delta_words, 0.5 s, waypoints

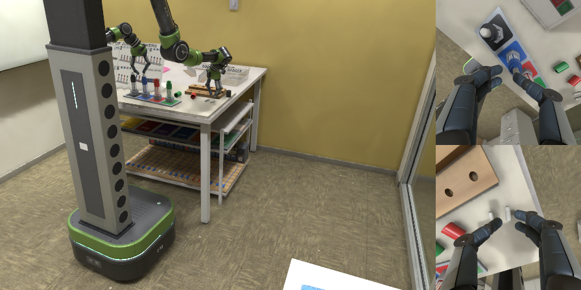R -15 618 1881, 0 100 0, 72 0 -70, 20, tips 0 -19 145, 12 18 147, -12 18 147. L -426 509 1926, 1 100 1, 94 -2 33, 17, tips 0 16 144, 12 -18 147, -12 -18 147. Base. Camera 1437, 1 45 89, 100 -2 0

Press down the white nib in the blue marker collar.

R right 1 tipaway 0 open 1t500500501i500500500m500500499 L left 3 down 8 near 1 tipnear 1 tipleft 1 open 7t500506504i500500500m500500500 B500500500
